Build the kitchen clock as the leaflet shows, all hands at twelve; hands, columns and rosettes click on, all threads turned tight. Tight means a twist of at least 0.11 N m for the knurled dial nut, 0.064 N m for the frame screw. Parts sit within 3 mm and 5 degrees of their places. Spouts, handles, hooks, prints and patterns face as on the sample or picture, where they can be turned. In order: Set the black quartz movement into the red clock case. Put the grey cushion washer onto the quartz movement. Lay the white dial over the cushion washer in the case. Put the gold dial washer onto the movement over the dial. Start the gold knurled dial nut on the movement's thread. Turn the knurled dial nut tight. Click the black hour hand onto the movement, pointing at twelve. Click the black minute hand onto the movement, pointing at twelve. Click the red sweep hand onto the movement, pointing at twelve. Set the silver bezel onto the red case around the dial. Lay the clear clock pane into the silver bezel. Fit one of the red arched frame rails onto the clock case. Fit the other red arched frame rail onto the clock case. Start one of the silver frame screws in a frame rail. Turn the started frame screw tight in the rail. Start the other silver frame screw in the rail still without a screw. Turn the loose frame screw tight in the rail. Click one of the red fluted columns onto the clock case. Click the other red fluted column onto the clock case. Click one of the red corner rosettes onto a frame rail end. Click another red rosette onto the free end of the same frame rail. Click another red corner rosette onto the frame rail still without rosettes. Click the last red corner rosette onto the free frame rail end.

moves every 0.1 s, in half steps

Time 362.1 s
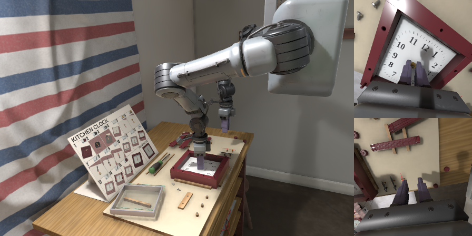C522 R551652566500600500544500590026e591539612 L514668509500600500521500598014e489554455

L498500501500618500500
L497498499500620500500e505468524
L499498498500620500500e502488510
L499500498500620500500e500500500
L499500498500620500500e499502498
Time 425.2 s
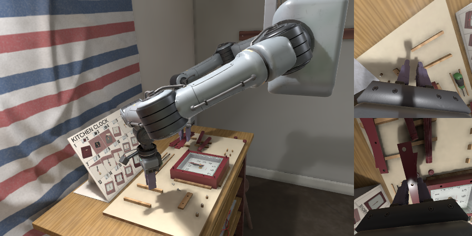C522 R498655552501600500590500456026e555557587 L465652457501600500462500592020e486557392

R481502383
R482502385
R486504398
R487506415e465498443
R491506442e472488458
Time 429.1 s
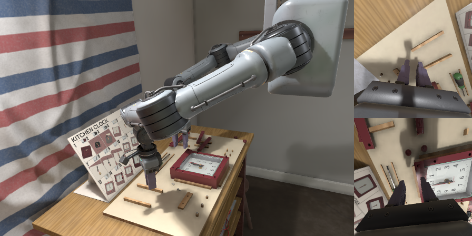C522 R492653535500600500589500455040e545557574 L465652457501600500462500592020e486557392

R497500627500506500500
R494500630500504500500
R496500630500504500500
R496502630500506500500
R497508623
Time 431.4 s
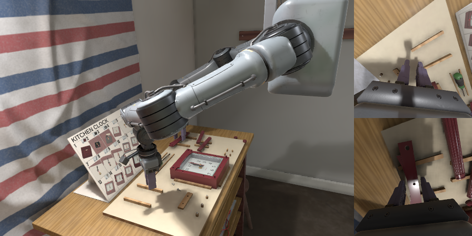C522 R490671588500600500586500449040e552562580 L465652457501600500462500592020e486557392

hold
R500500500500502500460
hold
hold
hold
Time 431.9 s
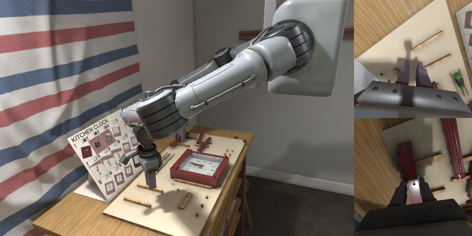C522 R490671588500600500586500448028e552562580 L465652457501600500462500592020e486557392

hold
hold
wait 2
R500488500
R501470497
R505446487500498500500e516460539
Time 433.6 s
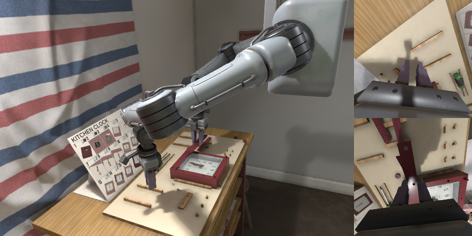C522 R515655538500600501588500453026e559558590 L465652457501600500462500592020e486557392

R555500385e454498453
R554500387500496500500e447494443
R555500389e448500436
R551502400499498498500e451496432
R542504415499498498500e460498437
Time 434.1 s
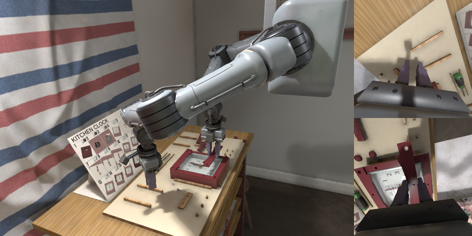C522 R530655508500600500590500456026e545557573 L465652457501600500462500592020e486557392

R527506444500498500500
R517508466
R508504483
hold
hold
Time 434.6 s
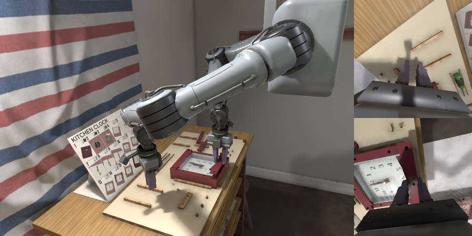C522 R534656499500600500590500457026e542559566 L465652457501600500462500592020e486557392

hold
hold
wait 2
R500508500
R501516502
R501520502
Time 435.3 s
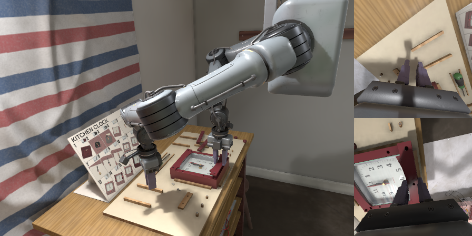C522 R534658499500600500590500457026e542560565 L465652457501600500462500592020e486557392

R498520501
R500518500
R498516501
R498510501
hold
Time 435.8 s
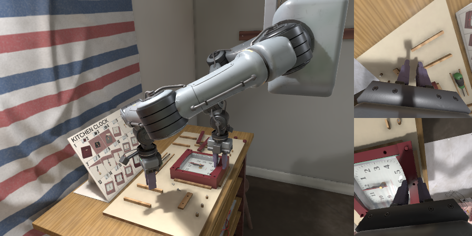C522 R534662499500600500590500457026e543562565 L465652457501600500462500592020e486557392

hold
R498502501498500501514
hold
hold
hold
hold
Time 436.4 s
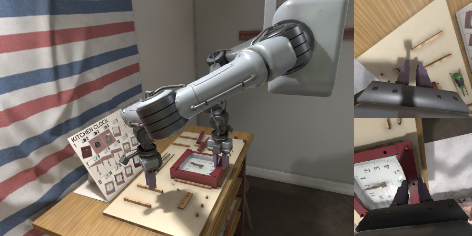C522 R534662499500600500590500457033e543562565 L465652457501600500462500592020e486557392

hold
R502500499500500500500
hold
hold
hold
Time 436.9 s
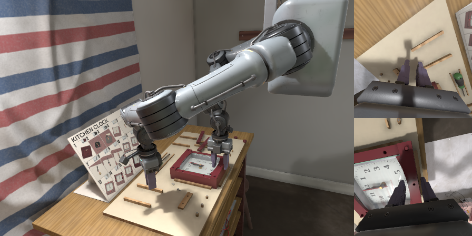C522 R534663499500600500590500457040e543562565 L465652457501600500462500592020e486557392

R500484500 L503500507500510500490
R498466501500498500500 L510500517500522500500
R495446504498488501500 L519500535501542502500
R495432509496474502476e487440519 L526500552501560502500
R491442515495454503500e489434525 L535500566500574500500e479484560
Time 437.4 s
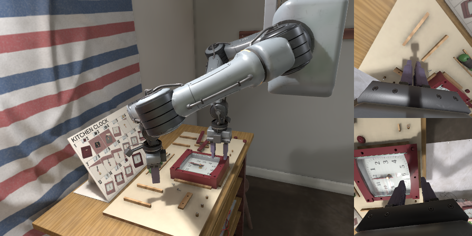C522 R533650500499600498596500471040e541554568 L470652466500600501499499600010e485558397

R488464521494438505500e503450531 L537500571500584500500e477478570
R485484525493426508500e513464538 L538500573500586500500
R486496526493418510500 L540504572500584500500
R482498528492414512500 L534520564500576500500
R484500527493414514500 L529540553500564500500
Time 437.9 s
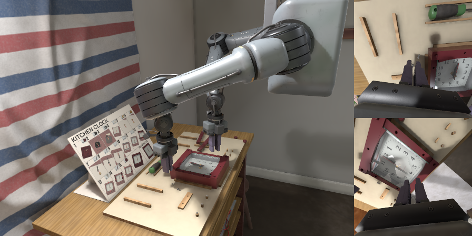C522 R529646507495599489589509544016e544544578 L479655485500600500570500572010e481555417

R484500527494414516500e520472535 L521560536500544500500
R484500527494414516500e519470531 L512570521500526500500e516540530
R482498528496414520500e521472530 L504558509e516538515
R484500527497414521500e521472530 L501538502
R482500528497416523500 L499518498501500502500
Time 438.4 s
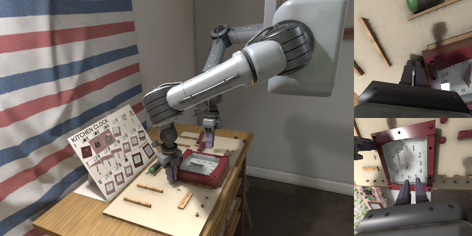C522 R524646515490597479526523594016e550536587 L482670489500600500581500559010e484564425

R482498528498416525500e529492530
R484498527499416527500e535504532
R484500527501416526500e538514535
R484500527502418528500e540516534 L500500500
R484500527501418530500e539508533
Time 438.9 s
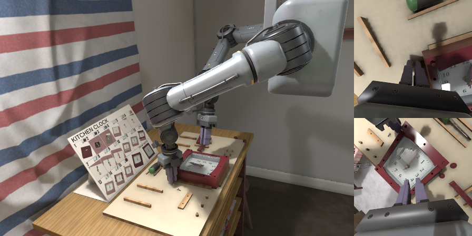C522 R520646523486594470446518582016e559537596 L482670489500600500581500559010e484564425

R482500528502418532500e534506526
R483500530503420536500e532506523
R484498527503420536500e532504523
R484498527505422535500e531510519
R485498525505430535500e522500514
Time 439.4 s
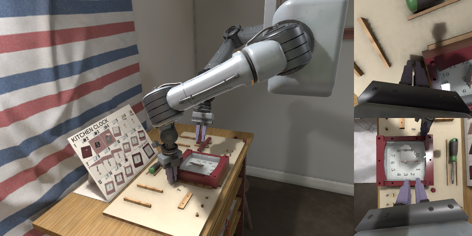C522 R515646530482590461403490522016e568539602 L482670489500600500581500559010e484564425

R488500521505440531500
R490500516504458522500
R495498509501476513500
R499500503501488506500
hold
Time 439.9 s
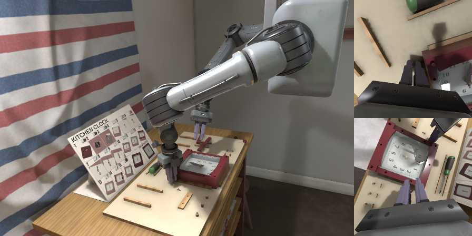C522 R513646533480588457403475493016e570537604 L482670489500600500581500559010e484564425

R500500500
hold
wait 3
L497508503500498500500
L495516504500496500500
L494520507499496498500
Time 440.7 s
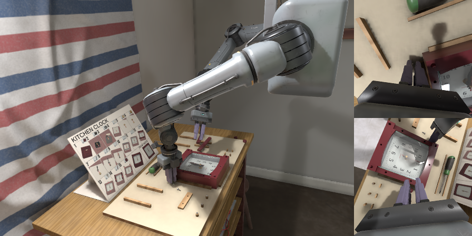C522 R513646533480588457403475494016e570537604 L481671490500600500580500560010e485565426

L494520507499496498500
hold
L500504500
L497500499501500502489
hold
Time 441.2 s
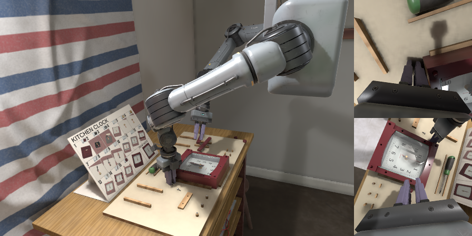C522 R513646533480588457403475494016e570537604 L480674491500600500579500561010e486566428

L500500500
hold
hold
hold
L500484500
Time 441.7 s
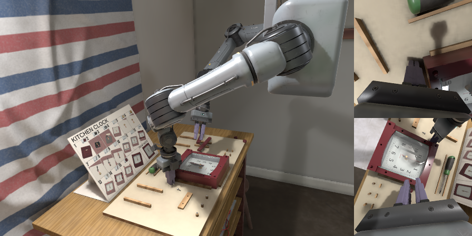C522 R513646533480588457403475494016e570537604 L481674491500600500579500561002e486566428

L501466502499498498500
L503444503501488493500
L511430506502476486500
L520438510503460477500
L531460519502442466500
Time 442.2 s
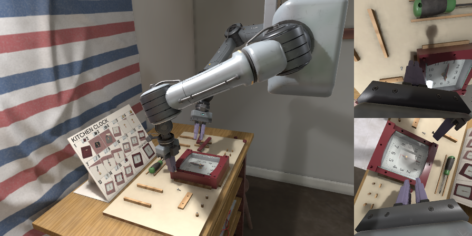C522 R513645533480588457403475494016e570537604 L484658493513599504561489579002e483562424

L538482524503430459500
L538492529504424456500
L536496530504422456500
L536496530506422455500
L534496531506422455500
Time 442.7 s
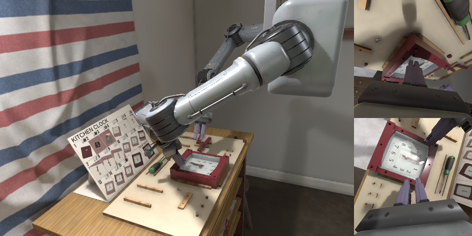C522 R513645533480588457403475494016e570537604 L494656501542586529484475596002e487571417

L532496531506422455500
L530494532506422455500
R498500496 L528494531504424456500
R492500484 L521496528504430461500
R485500467 L518496525504438465500
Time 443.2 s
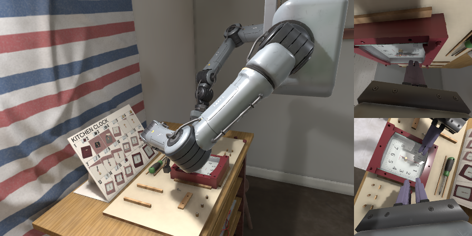C522 R512645531480588457403475494016e569537603 L501655509540567563419493559002e500585401

R472500440 L512496516504456476500
R463500425 L507498510502474486500
R467500434 L502498504501488493500
R480500456
R491500480
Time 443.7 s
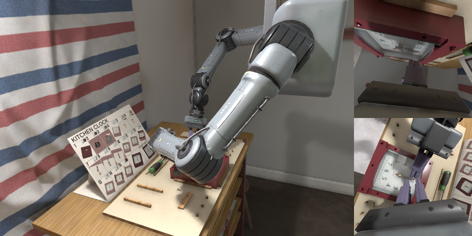C522 R505645515480588457403475494016e557540594 L503654511534562571410501543002e506590396

R497500495
hold
hold
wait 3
R498508496
R497516493
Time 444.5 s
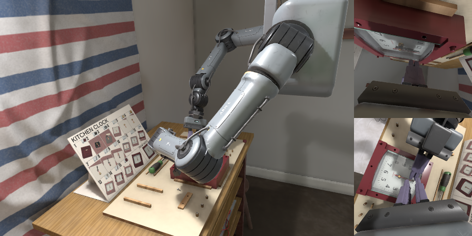C522 R504647515480588457403475494016e557541593 L503654511535562571410500544002e506590396

R495518489
R496516491
R497510495
hold
hold
R500500500500500500484
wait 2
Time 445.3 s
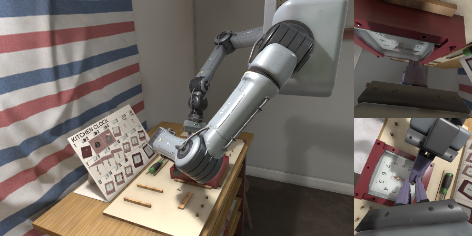C522 R504650513480588457403475494016e555544591 L503654511535562571410500544002e506590396

hold
hold
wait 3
L500500500500500500516
hold
hold
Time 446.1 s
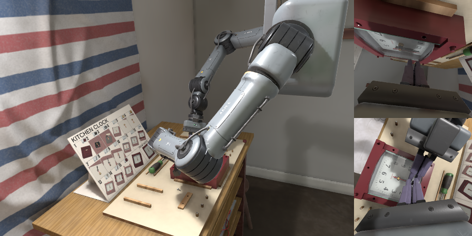C522 R504650513480588457403475494007e555544591 L503654511535562571410500544015e506590396

hold
hold
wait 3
L492480482499502503500
R500498500 L485464463498508505503
R499492498 L480474452497520512500
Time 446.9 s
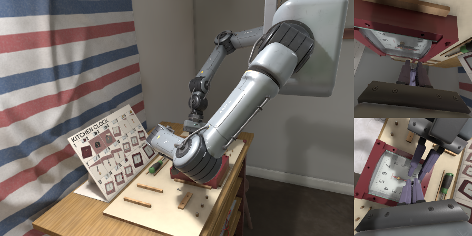C522 R504650513480588457403475494007e555543591 L501650507535563569411499546018e505587393

R496486502504498498500 L485494448494534520500e466458494
R488490508515494495500 L483504435492552530500
R474500514529488491500 L475506417490566540503
R460512523545478484500 L470506406488572545500
R451520532554474479500 L469508404486574546500
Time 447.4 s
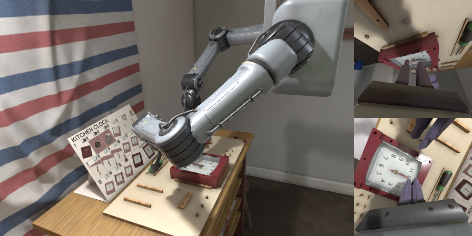C522 R499649516490596475403485479007e544537580 L495650487541580543449481584021e494574392

R456530525548478485500 L466506403486574546500
R473542517533486489500 L465506406486574546500e475448489
R488530508515494495500 L465506406486574546500e479444483
R497510503 L463502409487572543500e489454476
L465502419489564538500
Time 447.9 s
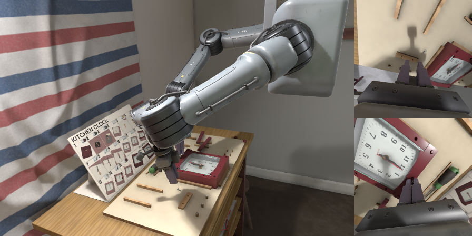C522 R492656520500600500406500467007e534538559 L485651461519598509524487596021e489560388

L471502432489556534500
L480500452492540526500
L487500473496524515500
L495502489499510507500
hold
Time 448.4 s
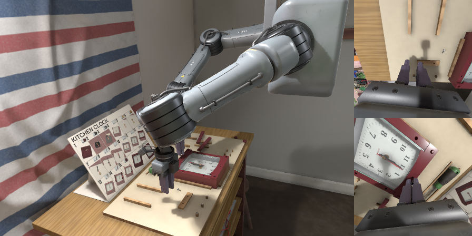C522 R492656520500600500406500467007e534538559 L480652449500600500555500583021e490556382

L500500500
hold
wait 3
R501504493
R504508489
R503512492
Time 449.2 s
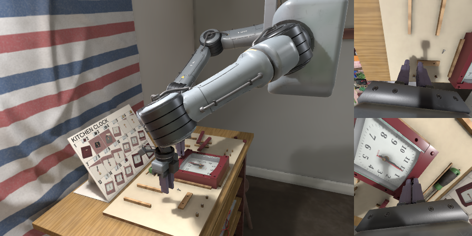C522 R492656519500600500406500467007e534539559 L480652449500600500555500583021e490556382

R501516497
R500518500
R500516500
R500510500
hold
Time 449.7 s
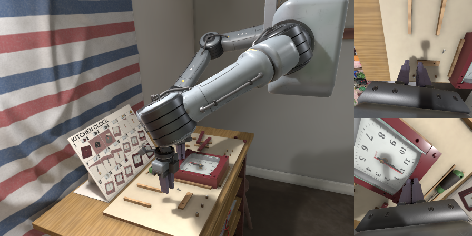C522 R492660519500600500406500467007e534542557 L480652449500600500555500583021e490556382

hold
R498504501502548499500
R498504501502596499500
R500504500501614502500
R500504500501616502500
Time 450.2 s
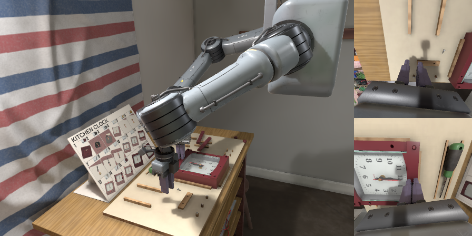C522 R492660519500600500406500534007e536547560 L480652449500600500555500583021e490556382

R500504500500616500500
R500504500500616500500
R500504500502616499500
R500504500502616499500
R500504500500616500500
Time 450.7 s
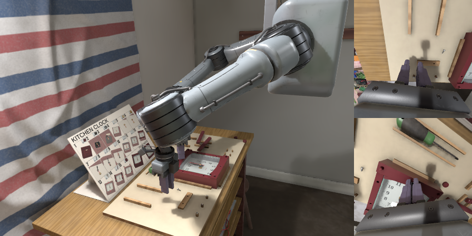C522 R492660519500600500487500599007e540557563 L480652449500600500555500583021e490556382

R500504500500614500500
R500504500502614499500
R500504500502616499500e513526499
R500504500502616499500
R498504501502616499500
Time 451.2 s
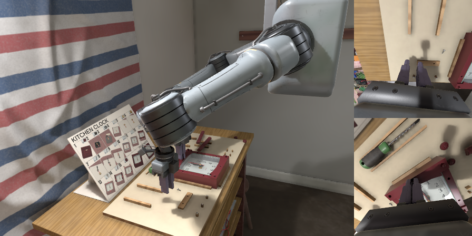C522 R492660519500600500582500557007e543565563 L480652449500600500555500583021e490556382

R498504501500616500500e505514497
R498504501500616500500e499500498
R498504501502616499500e500504496
R498504501502616499500e500504496
R498504501503616501500e499500498
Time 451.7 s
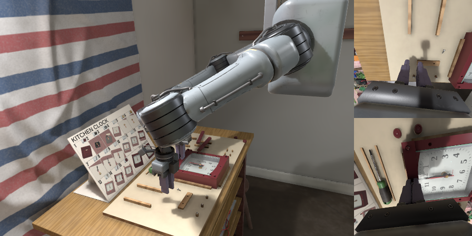C522 R492660519500600500588500452007e544567563 L480652449500600500555500583021e490556382

R498504501503616501500e498500496
R498504501500614500500e499502498
R498504501500614500500e502504499
R498504501501616502500e499502498
R498504501503616501500
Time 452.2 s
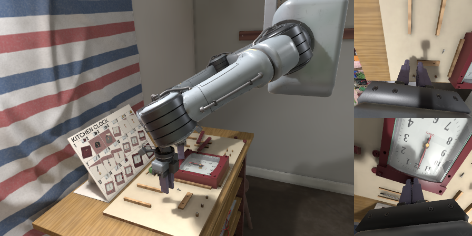C522 R492660519500600500498500400007e544567563 L480652449500600500555500583021e490556382

R498504501502616499500
R498504501500608500510
R499504503501568502500
hold
R499504503500504500500
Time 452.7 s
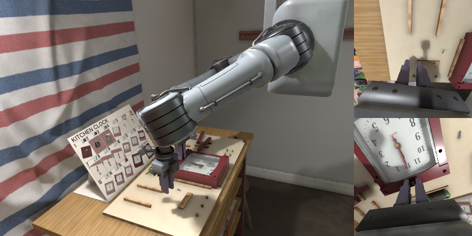C522 R492661519500600500440500420017e547572562 L480652449500600500555500583021e490556382

hold
hold
hold
hold
R500500500500450500500
R499500498500400500500e485470505
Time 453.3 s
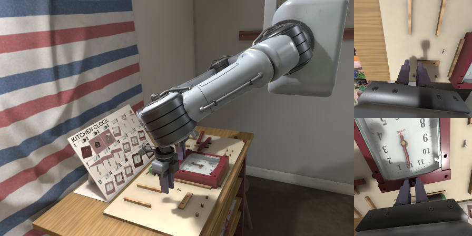C522 R492661519500600500453500412017e547571563 L480652449500600500555500583021e490556382

R497498499500386500500
R500498500500386500500
R502500499500384500500
R500500500500384500500
R500500500500384500500e484466499
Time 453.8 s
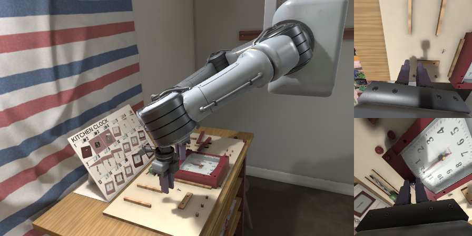C522 R492661519500600501567500425017e542563563 L480652449500600500555500583021e490556382

R499500498499384498500
R500498500499384498500
R500500500498384501500
R500500500498384501500
R500500500500384500500e481460487
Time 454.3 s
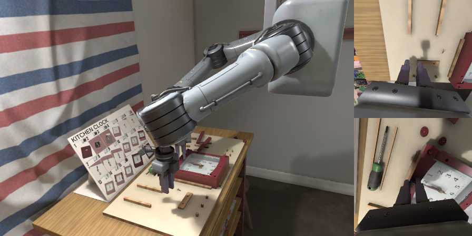C522 R492661519500600500596500527017e539554562 L480652449500600500555500583021e490556382

R500500500500384500500
R500498500500384500500
R502498499500384500500
R500500500500384500500
R500500500500384500500
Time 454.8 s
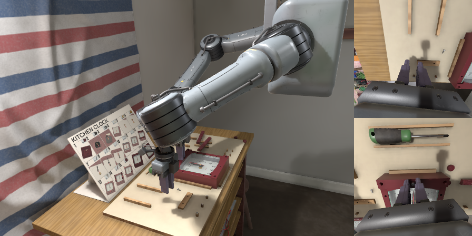C522 R492661519500600501517499599017e534544558 L480652449500600500555500583021e490556382

R500500500498384501500
R500500500497384499500e496480491
R500500500500384500500e497494495
R501500497500384500500e500504500
R502500499500384500500e502504504
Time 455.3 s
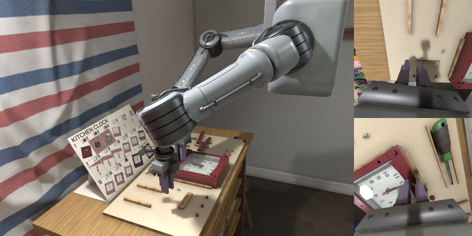C522 R492661518500600500426500567017e533540555 L480652449500600500555500583021e490556382

R501500502500384500500e501500502
R500500500500384500500e498496496
R499500498499384498500e497500495
R500500500499392498483
R500500500500434500500
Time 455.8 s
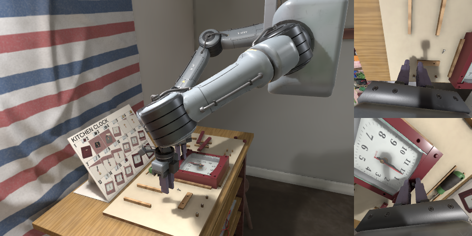C522 R492661519500600501408501460017e532539554 L480652449500600500555500583021e490556382

R498498501500476500500
hold
hold
hold
R500500500498510501500
